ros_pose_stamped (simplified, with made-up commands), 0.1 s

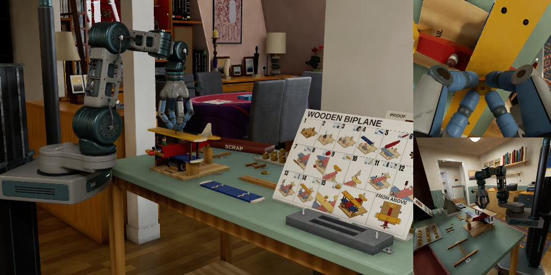R 374 252 180, 0 0 -100, -83 -56 0, 19, tips 0 -19 157, 19 0 157, 0 19 157, -19 0 157. Base. Camera 850 -1364 470, -21 96 -20, 98 22 0
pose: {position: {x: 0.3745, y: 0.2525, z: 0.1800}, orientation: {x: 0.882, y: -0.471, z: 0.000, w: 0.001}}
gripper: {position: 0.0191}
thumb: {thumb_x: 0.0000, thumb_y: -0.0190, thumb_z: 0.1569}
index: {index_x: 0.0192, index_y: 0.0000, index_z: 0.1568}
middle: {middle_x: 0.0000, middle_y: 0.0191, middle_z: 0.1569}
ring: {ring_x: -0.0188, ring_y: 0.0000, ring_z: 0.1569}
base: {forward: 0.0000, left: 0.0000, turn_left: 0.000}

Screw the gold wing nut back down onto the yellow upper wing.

pose: {position: {x: 0.3745, y: 0.2526, z: 0.1769}, orientation: {x: 0.882, y: -0.471, z: 0.000, w: 0.000}}
gripper: {position: 0.0042}
thumb: {thumb_x: 0.0000, thumb_y: -0.0128, thumb_z: 0.1543}
index: {index_x: 0.0074, index_y: 0.0000, index_z: 0.1509}
middle: {middle_x: 0.0000, middle_y: 0.0072, middle_z: 0.1509}
ring: {ring_x: -0.0078, ring_y: 0.0000, ring_z: 0.1519}
